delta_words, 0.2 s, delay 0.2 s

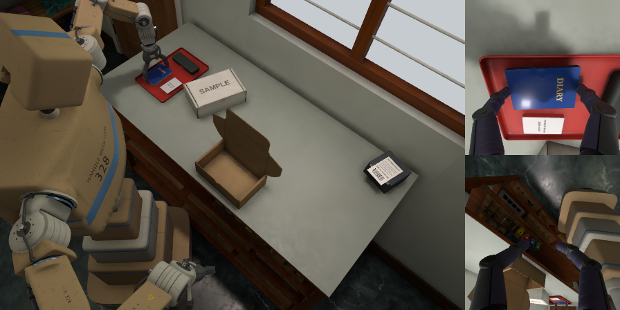R -81 1080 253, 13 94 32, -99 15 -4, 45, tips 0 -31 146, 0 31 146. L -321 1202 1172, 4 100 -4, 66 0 75, 109, tips 0 64 147, 0 -61 147. Base. Camera 1227, 2 85 52, 100 -2 0

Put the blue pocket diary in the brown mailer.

R right 0 open 1t500500500i500500500 L right 3 up 59 near 4 ccw 2 close 15t500479502i500529501 B500500500
